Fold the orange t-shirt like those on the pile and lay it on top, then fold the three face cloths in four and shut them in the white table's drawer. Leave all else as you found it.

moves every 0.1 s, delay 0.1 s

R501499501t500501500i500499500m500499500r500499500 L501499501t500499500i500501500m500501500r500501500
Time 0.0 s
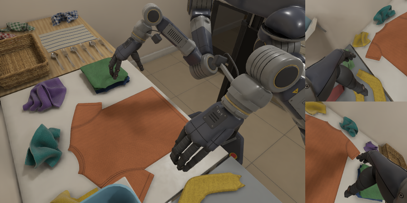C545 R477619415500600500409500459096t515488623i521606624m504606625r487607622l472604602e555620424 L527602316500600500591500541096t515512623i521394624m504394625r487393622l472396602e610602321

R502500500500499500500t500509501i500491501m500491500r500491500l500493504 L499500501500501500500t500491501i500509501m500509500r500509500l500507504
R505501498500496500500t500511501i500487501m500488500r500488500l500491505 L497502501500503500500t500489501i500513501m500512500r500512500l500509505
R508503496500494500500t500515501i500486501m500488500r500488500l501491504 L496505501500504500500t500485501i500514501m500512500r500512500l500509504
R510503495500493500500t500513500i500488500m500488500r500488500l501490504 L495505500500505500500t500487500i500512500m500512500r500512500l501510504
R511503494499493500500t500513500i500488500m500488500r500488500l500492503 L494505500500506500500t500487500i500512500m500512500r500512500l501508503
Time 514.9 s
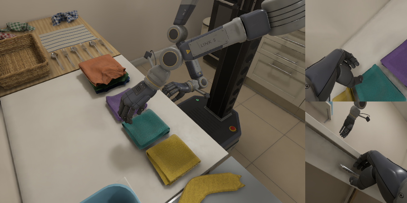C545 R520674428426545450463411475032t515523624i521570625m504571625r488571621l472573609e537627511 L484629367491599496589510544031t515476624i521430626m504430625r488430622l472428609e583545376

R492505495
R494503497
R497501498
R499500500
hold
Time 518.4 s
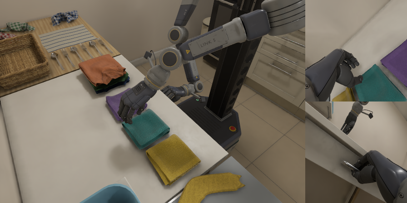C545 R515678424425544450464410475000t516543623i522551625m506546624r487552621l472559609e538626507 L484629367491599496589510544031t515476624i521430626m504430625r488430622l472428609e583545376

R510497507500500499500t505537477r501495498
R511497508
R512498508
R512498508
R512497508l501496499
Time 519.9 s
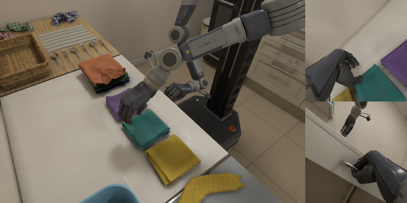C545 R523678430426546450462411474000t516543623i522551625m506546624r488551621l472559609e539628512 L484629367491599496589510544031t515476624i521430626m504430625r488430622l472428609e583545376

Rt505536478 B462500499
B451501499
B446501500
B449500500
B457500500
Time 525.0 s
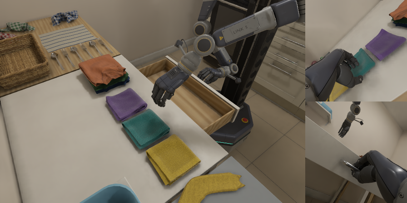C545 R571678463425548455459412475000t516544623i523555627m504550626r486556624l472561610e576630536 L512629386491600496589510544031t515476624i521430626m504430625r488430622l472428609e612545395

hold
hold
hold
R514497511t501509496i497490497m501494497r501494498l501498500
R509497508t500499500i500499500m500499500r500499500l500501500e504502509
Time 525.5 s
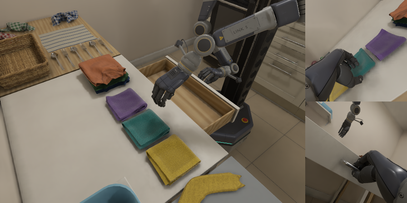C545 R572678463425549455458413475000t516544623i524558628m503554628r486559625l472561610e577630536 L512629386491600496589510544031t515476624i521430626m504430625r488430622l472428609e612544395

R504497505t500498500i500501500m500501500r500502500l500502500
R500498502t500498500i501502500m500502500r501503499l500503500
R498499500t500498499i500505500m500502498r501503499l500505500
Rt500493500i500507499m501507497r501506498l500507500
Rt499482500i499514499m501517496r501511498l500513499
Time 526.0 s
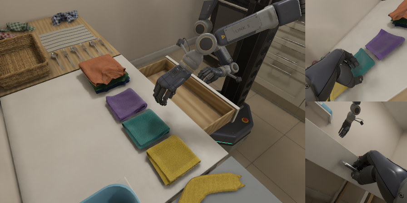C545 R572677464425548454459412475006t516539623i524563628m504558628r486563625l472565610e577631539 L513629387491599496589510543031t515476624i521430626m504430625r488430622l472428609e612545396

Rt499479500i498509498m500514498r501508498l501510499
Rt499488500i498505498r501505498l500505499 L501498501
Rt500497501m500502500l500499500
R500500501t500502501m500499500r500500499
Ri499499500m500499500
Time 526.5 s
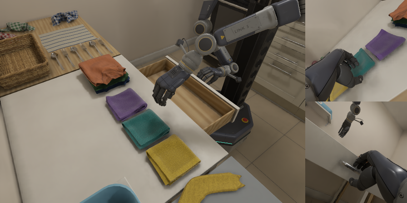C545 R571677464425548454459412475036t515521624i522572625m504572625r487572622l472575609e577631538 L513629387491599496589510543031t515476624i521430626m504430625r488430622l472428609e612545395

hold
Re503501505
Re506502508
Re507502508
Re507501508
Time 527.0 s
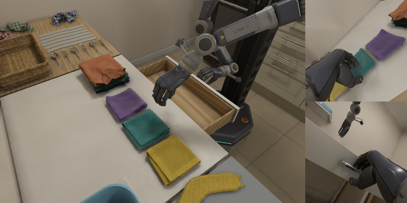C545 R571677464425548455459412475033t515522625i521571625m504571625r487572622l472574609e578631540 L513629387491599496589510543031t515476624i521430626m504430625r488430622l472428609e612545395

Lt500502500i500497500m500497500r500497500l500497500
R502499502e504501506 L500500500t500511500i500489500m500489500r500489500l501491500
R504498504501500499500e504501507 L498501499500499500500t500517500i500483500m500483500r500483500l500482500
R506497505e503500508 L497501499
R507497506500500498500 L497501499500499499500
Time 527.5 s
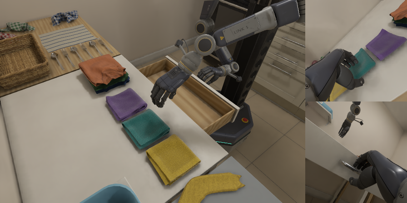C545 R572677464426549455458413474033t515522625i521571625m504571625r487572622l472574609e581632544 L512629386491599496589510544056t515488625i521418626m504418625r488417622l472414610e611546396

R507496507501500498500 L497502498500498499500
R506494508501500498500 L497502498500498500500
R506494509501500498500 L497503497500498500500
R504492508501500498500 L496503497500498500500
R501490508501500497500 L496503497500497499500
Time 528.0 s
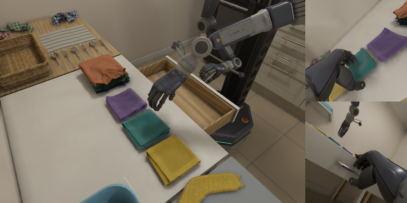C545 R576674468428553456454415472033t515522625i521571625m504571625r487572622l472574609e585632552 L510631384492600496588509547066t515494624i521413626m504413625r488413622l472410609e609548397

R498488509502499497500 L496503496500497499500
R496485510503498496500 L495504496500498500500
R495482512503498495500 L495505496500498500500
R493478514503499495500 L495505495500497500500
R491476515503499495500 L495505495500497500500
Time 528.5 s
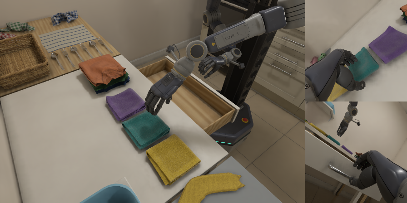C545 R574667474433562458448421467033t515522625i521571625m504571625r487572622l472574609e597627571 L507633382493600496585508551066t515494624i521413626m504413625r488413622l472410609e606552398

R490474516503498495500 L496506496500497499500
R490473518503498494500e513480532 L496506496500497499500
R488474519504498493500 L497506498500497500500
R484474519505498493500 L498506499
R478473518505498493500 L499507499
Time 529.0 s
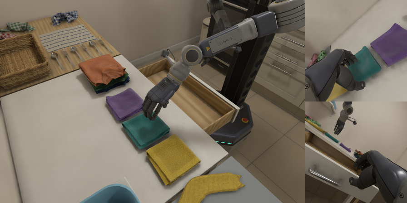C545 R568653483443572461440431459033t515522625i521571625m504571625r487572622l472574609e604617589 L505637379494600496583507556066t515494624i521413626m504413625r488413622l472410609e602556401

R470472517505497493500 L498507499
R464472516505497493500 L498508499
R460473514505498493500 L499508500
R461475511505498494500 L500507500
R464478509505498495500e483507500 L501506499e496503503
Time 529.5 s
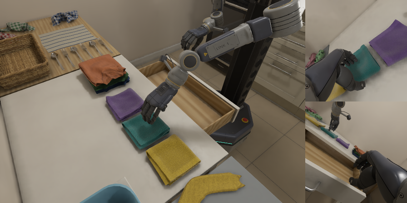C545 R549639492456583467434445450033t515522625i521571625m504571625r487572622l472574609e610607599 L504642379494600496583507556066t515494624i521413626m504413625r488413622l472410609e600560402

R467483506504498494500e466513499 L501507500
R468486503504498494500 L500506501
R469488501504498495500 L500506501
R471489499503498496500 L501505500
R473491498503499497500 L502505501
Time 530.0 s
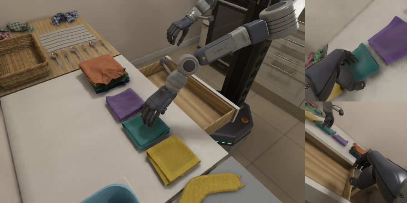C545 R531630494466590471431456443033t515522625i521571625m504571625r487572622l472574609e596613597 L503646378494600496583507556066t515494624i521413626m504413625r488413622l472410609e599562403

R474492498503499498500 L502505501
R475493497502499498500e482516477 L501505500
R476494497502499498500 L501504500
R478496497502499498500 L501503501
R480496496502499498500 L501503501
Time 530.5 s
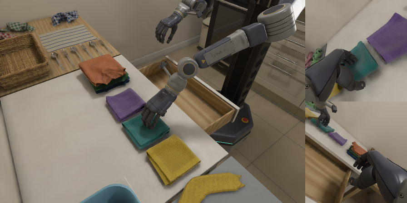C545 R517627492472593475431462439033t515522625i521571625m504571625r487572622l472574609e586622585 L503649378494600496583507556066t515494624i521413626m504413625r488413622l472410609e599565404

R483497496 L501502501
R485498496501500499500e495511471 L501502501
R489498497501500499500e496508476
Re499504488
L502500501
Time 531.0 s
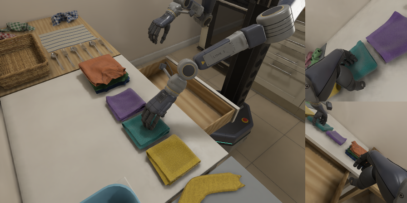C545 R509626490475594477430466437033t515522625i521571625m504571625r487572622l472574609e583628569 L503650378494600496583507556066t515494624i521413626m504413625r488413622l472410609e598566404

Lm500499500
hold
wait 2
R501500501 L501500500
hold
hold
